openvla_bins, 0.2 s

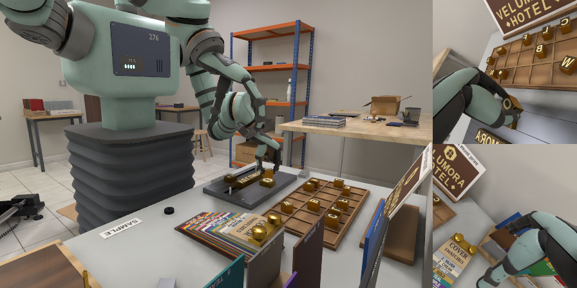R 31 -40 416, 0 97 22, 76 14 -63, 81, tips 13 -10 103, 18 89 104, 3 90 105. L 145 75 689, -3 98 20, -99 0 -13, 10, tips 13 -23 104, 12 -56 105, 6 -36 55. Base. Camera 303, 0 -98 -22

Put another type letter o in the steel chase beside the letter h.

128 128 128 128 128 128 255 128 128 128 128 128 128 128 128 128 110 124 151 129 175 143 0 128 128 128 128 128 128 128 128 128 128 128 128
